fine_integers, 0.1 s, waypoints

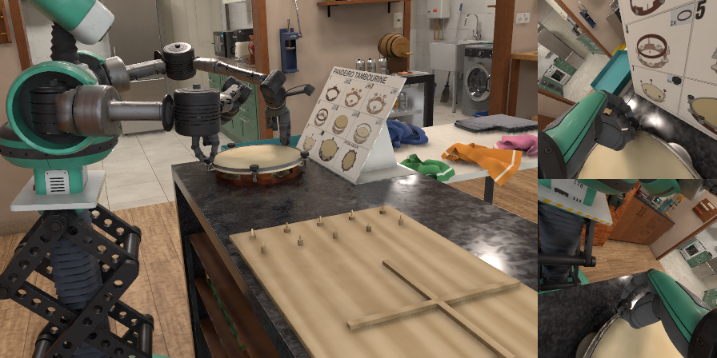R 356 78 64, -2 3 -100, -74 67 3, 14, tips 15 33 123, 23 60 124, 6 65 125, -10 40 64, -21 39 57. L 608 189 64, 1 3 -100, -29 -96 -3, 14, tips 15 -34 122, 24 -65 125, 6 -62 123, -10 -40 62, -21 -39 56. Base. Camera 258 -1365 444, 18 94 -30, 98 -20 -6
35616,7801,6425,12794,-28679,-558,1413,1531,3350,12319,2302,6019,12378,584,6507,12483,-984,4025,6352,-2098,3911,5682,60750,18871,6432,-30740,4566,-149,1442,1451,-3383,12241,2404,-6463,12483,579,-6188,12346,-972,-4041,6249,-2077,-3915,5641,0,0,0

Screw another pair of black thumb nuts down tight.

35563,7816,6526,11161,-29373,-558,14,1844,6212,11015,2143,4874,11965,484,4707,11683,-988,4036,6140,-2089,3944,5423,60655,18970,6547,-30757,4628,-120,0,1851,-6183,11041,2104,-4663,11883,579,-4888,11846,-966,-4035,5842,-2055,-3918,5346,23,2,3
